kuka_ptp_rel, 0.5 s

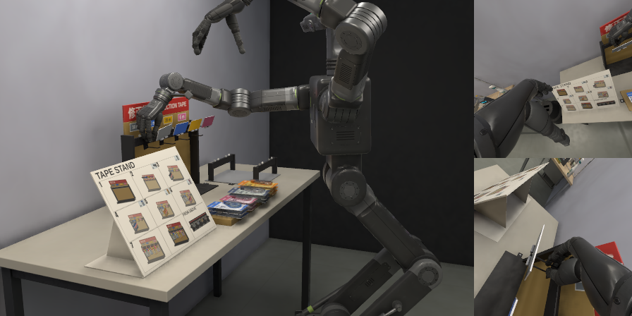R joints 85 13 -58 55 72 -71 -27, 659 -42 266, 15 -9 -98, 50 86 0, 0, tips 16 38 124, 24 53 126, 6 52 126, -10 40 66, -22 39 59. L joints 7 127 32 94 121 -83 22, 371 365 567, 0 0 -100, -100 0 0, 96, tips 15 12 123, 21 -106 124, 4 -106 125, -13 -107 122, -28 -104 102. Torso joints 289. Base. Camera 264 1736 542, 5 -98 -19, -100 -4 -1

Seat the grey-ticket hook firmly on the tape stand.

R: PTP_REL {A1 -0.35, A2 0.26, A3 0.05, A4 0.52, A5 -0.16, A6 0.08, A7 0.15}
R: SET_thumb({thumb_x 0.4, thumb_y 6.8, thumb_z -1.7})
R: SET_index({index_x -0.8, index_y -3.7, index_z -0.8})
R: SET_middle({middle_x 0.0, middle_y -4.4, middle_z -1.7})
R: SET_ring({ring_x 0.1, ring_y 0.3, ring_z -1.3})
R: SET_little({little_x -0.2, little_y -0.1, little_z -1.0})
